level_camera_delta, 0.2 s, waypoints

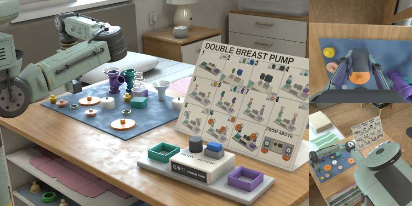R -343 582 1765, 0 100 0, 71 0 71, 35. Base. Camera 634, -2 35 93, 100 5 0

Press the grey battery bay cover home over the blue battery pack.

R523478467500500500489 B500500500
